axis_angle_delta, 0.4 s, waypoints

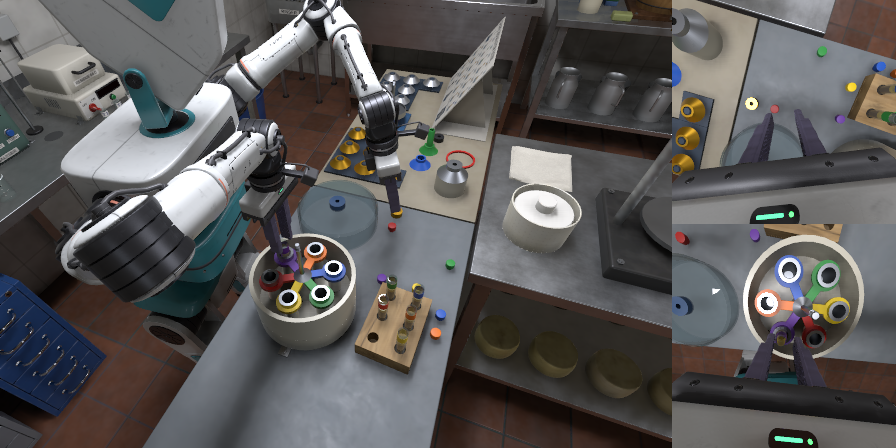R 277 -50 1044, 0 0 -100, -18 -98 0, 32. L 491 160 1003, 19 6 -98, 29 -96 0, 37. Base. Camera 536 -521 1654, -19 65 -73, 97 23 -4

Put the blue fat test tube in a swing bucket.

right position: 1.0 -6.8 3.1; rotation: -0.05 -0.01 -1.00 4.7; gripper: 3.7
left position: 2.0 -5.2 0.6; rotation: 0.00 0.01 -1.00 8.9
base: 0.0 0.0 0.0
